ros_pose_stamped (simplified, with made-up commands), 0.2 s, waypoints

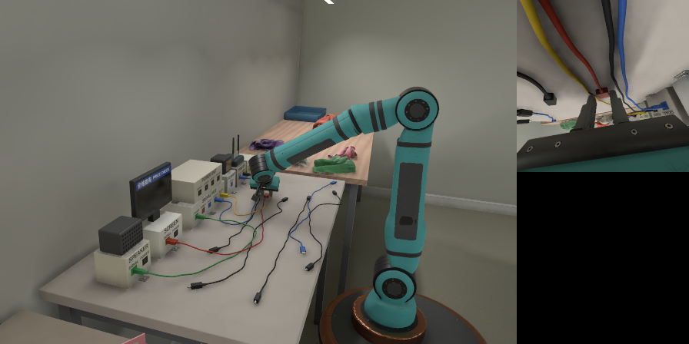R 611 5 20, 30 -65 -70, 91 42 0, 25. Camera -219 1263 602, 54 -78 -31, -81 -58 4
pose: {position: {x: 0.6107, y: 0.0051, z: 0.0201}, orientation: {x: 0.498, y: 0.777, z: -0.206, w: 0.326}}
gripper: {position: 0.0249}

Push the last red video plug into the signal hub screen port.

pose: {position: {x: 0.6106, y: 0.0050, z: 0.0200}, orientation: {x: 0.498, y: 0.777, z: -0.206, w: 0.326}}
gripper: {position: 0.0000}
